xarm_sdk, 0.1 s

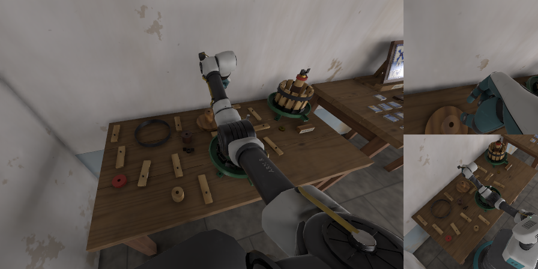R 708 -414 211, 16 22 -96, 67 -74 -5, 10, tips 15 29 125, 16 65 126, 6 44 74, -10 40 66, -21 39 60. Base. Head -26 43. Camera 98 -41 631, 61 -32 -72, -44 -90 3
arm.set_servo_cartesian([707.9, -414.3, 210.9, -176.8, -15.5, 41.6])
arm.set_gripper_position(92)
arm.move_thumb(15.2, 29.0, 125.0)
arm.move_index(15.7, 65.1, 126.2)
arm.move_middle(6.1, 43.7, 74.1)
arm.move_ring(-10.2, 40.1, 66.0)
arm.move_little(-21.2, 38.6, 59.9)
base.move(0.0, 0.0, 0.0)
head.move(-25.9, 43.0)

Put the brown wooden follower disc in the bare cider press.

arm.set_servo_cartesian([701.0, -405.6, 193.0, -178.4, -18.0, 34.1])
arm.set_gripper_position(403)
arm.move_thumb(15.1, 5.6, 123.8)
arm.move_index(15.4, 88.5, 125.2)
arm.move_ring(-10.3, 40.1, 66.1)
arm.move_little(-20.8, 38.6, 60.0)
base.move(0.0, -0.1, 0.0)
head.move(-25.9, 43.1)
